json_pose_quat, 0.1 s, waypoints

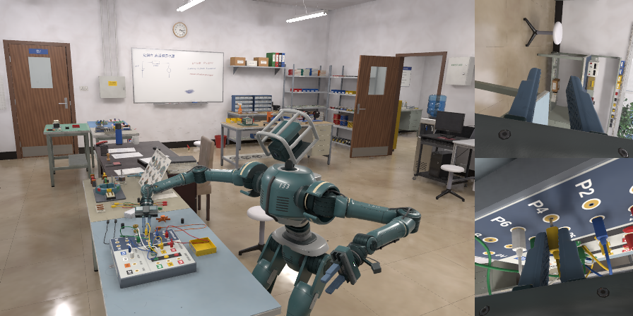R 515 -479 79, 32 57 -76, -87 49 -1, 12. L 398 502 233, 93 1 -36, 35 -25 90, 30. Base. Camera 1229 1044 846, -63 -74 -23, -77 64 2
{"right": {"position": [0.515, -0.479, 0.079], "rotation": [0.301, -0.476, 0.808, 0.173], "gripper": 0.012}, "left": {"position": [0.398, 0.502, 0.233], "rotation": [0.345, 0.651, 0.504, 0.451], "gripper": 0.030}, "base": [0.000, 0.000, 0.000]}

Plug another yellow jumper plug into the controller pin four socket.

{"right": {"position": [0.515, -0.479, 0.076], "rotation": [0.301, -0.480, 0.806, 0.173], "gripper": 0.000}, "base": [0.000, 0.000, -0.001]}
